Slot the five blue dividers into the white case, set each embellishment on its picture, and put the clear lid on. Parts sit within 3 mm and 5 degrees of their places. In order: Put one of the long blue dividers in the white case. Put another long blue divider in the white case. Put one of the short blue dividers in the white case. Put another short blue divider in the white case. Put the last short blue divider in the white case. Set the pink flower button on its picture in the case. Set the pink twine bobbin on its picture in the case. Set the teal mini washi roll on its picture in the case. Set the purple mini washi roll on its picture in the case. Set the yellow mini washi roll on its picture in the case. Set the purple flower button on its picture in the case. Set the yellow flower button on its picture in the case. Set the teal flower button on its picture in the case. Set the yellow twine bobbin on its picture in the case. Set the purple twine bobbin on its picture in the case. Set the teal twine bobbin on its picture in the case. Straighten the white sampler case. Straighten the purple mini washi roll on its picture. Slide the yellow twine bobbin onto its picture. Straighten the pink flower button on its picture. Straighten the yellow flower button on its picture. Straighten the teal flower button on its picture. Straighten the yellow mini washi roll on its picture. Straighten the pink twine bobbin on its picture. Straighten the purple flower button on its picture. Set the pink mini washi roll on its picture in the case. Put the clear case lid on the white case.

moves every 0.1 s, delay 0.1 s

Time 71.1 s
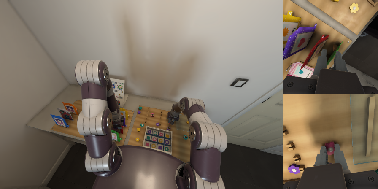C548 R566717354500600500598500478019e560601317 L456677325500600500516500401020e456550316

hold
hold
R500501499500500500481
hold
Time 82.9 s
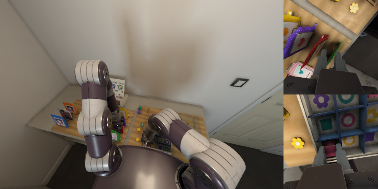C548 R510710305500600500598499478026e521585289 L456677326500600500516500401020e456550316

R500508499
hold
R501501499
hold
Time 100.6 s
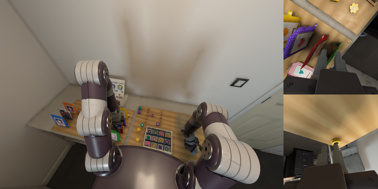C548 R598703284537582457579497561014e574587298 L456677326500600500516500401020e456550316

R516501489498507501500
R508500494499504500500
hold
hold
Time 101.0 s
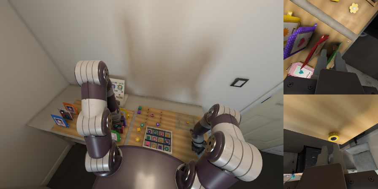C548 R604703280530582452585500553014e579588297 L456677326500600500516500401020e456550316

hold
hold
hold
R499499500
hold
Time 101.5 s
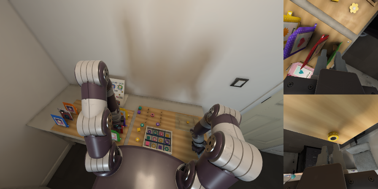C548 R604703280531582452584500554014e579588297 L456677325500600500516500401020e456550316

hold
hold
R502504495
R505509489e506509494
R509516481e510516489 Le500501498
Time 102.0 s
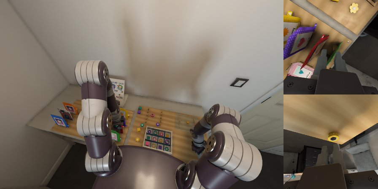C548 R604704279531582452584500554014e580590296 L456677325500600500516500401020e456550316

R512520477
R509519482
R504516490
R501509497
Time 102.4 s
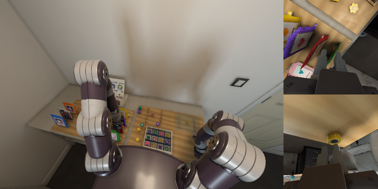C548 R608711273530582452585500553014e584595293 L456676326500600500516500401020e456549316

R500504499
hold
hold
hold
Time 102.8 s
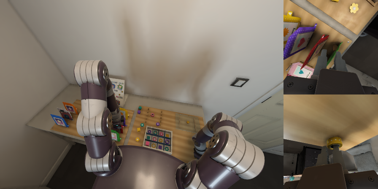C548 R609714272531582452584500554014e585598293 L456676325500600500516500401020e456549316

R499499499500500500496
hold
R499500499500500500497
R500500499
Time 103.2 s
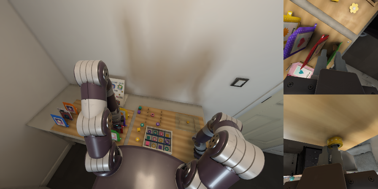C548 R608714272531582452584500554010e585598293 L456676326500600500516500401020e456550316

R500500499500500500497
hold
hold
R500494499500500500505
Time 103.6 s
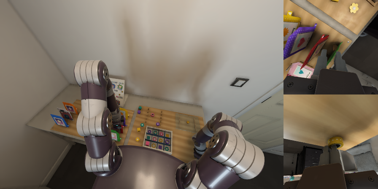C548 R609714272531582452584500554005e585598293 L456676326500600500516500401020e456550316

R500486499
R499474499
R496464500500501500500
R482466504499506502500
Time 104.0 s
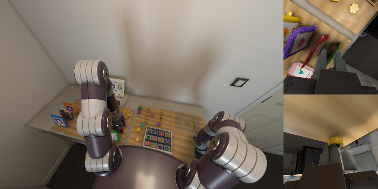C548 R608706272531582452584500554005e583589291 L456676325500600500516500401020e456549316

R466474509497511505500
R454487513497513506500
R448496516497514507500
R445501516498514507500
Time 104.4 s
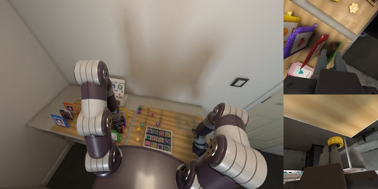C548 R594697276519582446591505541005e575582298 L456676326500600500516500401020e456550316

R445502516498514507500
R444502516499514507500
R444501517499515508500
R444501517500515508500
